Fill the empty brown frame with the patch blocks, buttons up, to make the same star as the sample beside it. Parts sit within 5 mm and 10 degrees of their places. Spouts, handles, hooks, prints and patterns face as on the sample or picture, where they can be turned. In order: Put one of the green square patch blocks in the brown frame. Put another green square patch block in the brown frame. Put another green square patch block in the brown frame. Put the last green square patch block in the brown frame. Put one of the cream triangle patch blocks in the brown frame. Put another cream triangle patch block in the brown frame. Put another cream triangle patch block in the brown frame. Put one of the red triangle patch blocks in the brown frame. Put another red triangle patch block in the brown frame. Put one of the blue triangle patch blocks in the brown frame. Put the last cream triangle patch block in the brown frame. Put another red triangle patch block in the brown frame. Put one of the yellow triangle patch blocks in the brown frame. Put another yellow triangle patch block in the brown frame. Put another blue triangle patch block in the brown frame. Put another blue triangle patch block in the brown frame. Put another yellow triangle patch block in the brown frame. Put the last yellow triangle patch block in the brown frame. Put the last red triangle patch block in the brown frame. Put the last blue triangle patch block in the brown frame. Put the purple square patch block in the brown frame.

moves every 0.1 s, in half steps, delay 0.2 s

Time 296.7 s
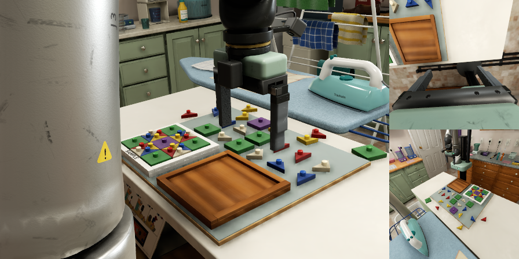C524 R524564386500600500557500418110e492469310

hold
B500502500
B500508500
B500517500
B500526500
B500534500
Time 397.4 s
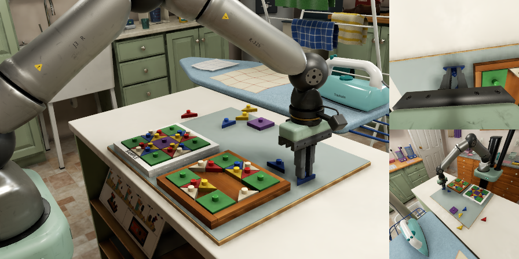C524 R559613436501600499415500447012e482507428

R496482499
R483464496
R459448490500498500500
R437450482
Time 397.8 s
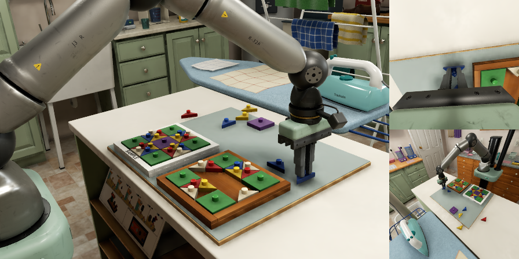C524 R558610435501600500415500447012e479504427

R419470477500498502500
R411488475500498502500
R409496477
R409498475500498502500
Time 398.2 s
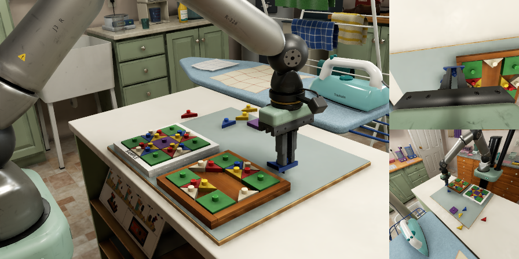C524 R543602431501600500416501445012e467490424

R409500475
R409500475500498502500
R409500475
R417502477500498500500
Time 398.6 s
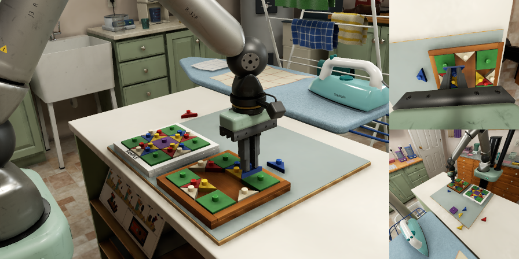C524 R523602425500600500417500444012e455481419

R428504482
R450506487500498502500
R475508494
R492506498
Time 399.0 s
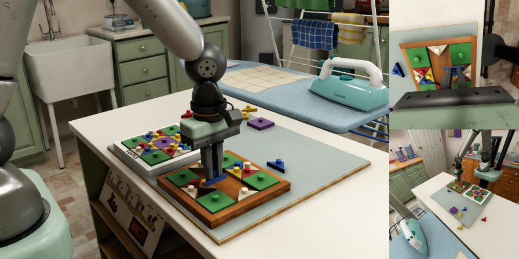C524 R506602421501600500418501443012e446475414

R498504500
hold
hold
hold
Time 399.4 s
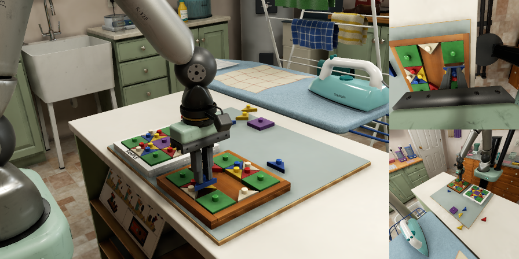C524 R504603420500600500418500443012e446475414

R500510500
R500522500
R500528500
R500526498
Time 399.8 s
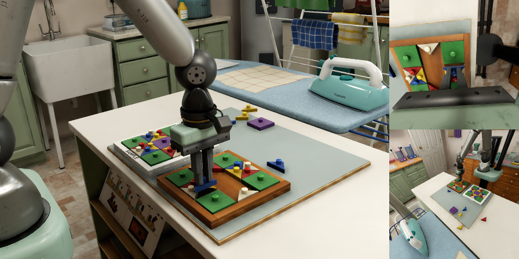C524 R504606420500600500418500443012e448476415

R500518498
R500512500500500500516
hold
hold
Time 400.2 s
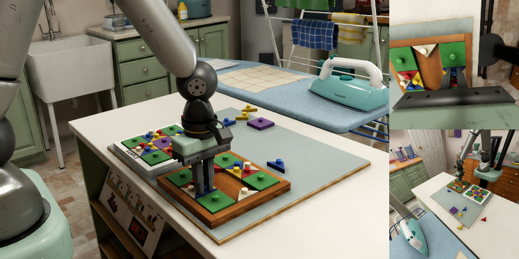C524 R504610420500600500418500443014e451478416

hold
R500498500
R500488500
R500476502500498500500
R504468517500494500500
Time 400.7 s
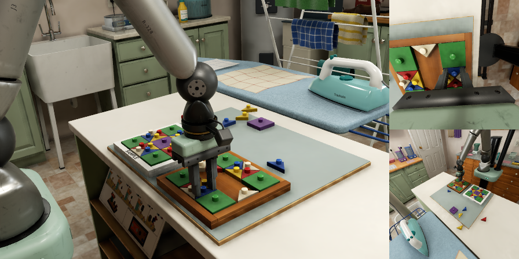C524 R504609420500600500418500443028e450478416

R507466539500490500500
R512476567500486500500
R515492593500482500500
R519500604500482500500
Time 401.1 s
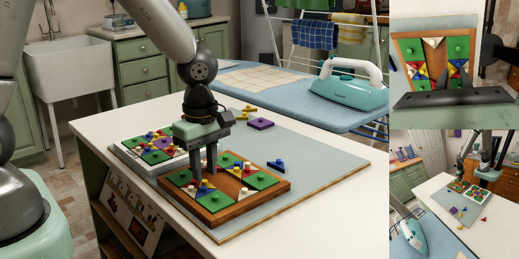C524 R505602428500600500422500437028e446476417

R518500606500484500500
R518500606500482500500
R520502608500482500500
R520500606500482498500
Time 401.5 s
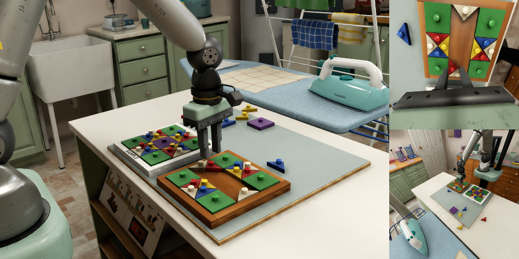C524 R509603452500600500432499427028e449481427

R518500606502482499500
R518500606502484500500
R518500606500484500500
R518500606500482500500
